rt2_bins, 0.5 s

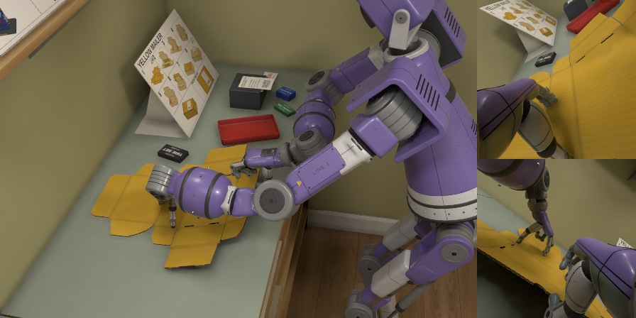R 417 142 895, 40 8 -91, 90 18 41, 28, tips 15 17 106, 16 77 107, 6 44 75, -10 40 66. L 597 255 836, 2 0 -100, -54 84 -1, 93, tips 13 5 124, 24 -102 125, 4 -105 125, -10 -40 66. Base. Camera -61 1258 1921, 32 -72 -61, -92 -38 -4

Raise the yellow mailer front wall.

0 165 135 171 121 166 128 186 128 128 128 128 128 128 128 128 128 128 128 128 128 128 128 128 128 128 10 130 128 128 128 128 128 129 131 129 128 128 128 128 128 128
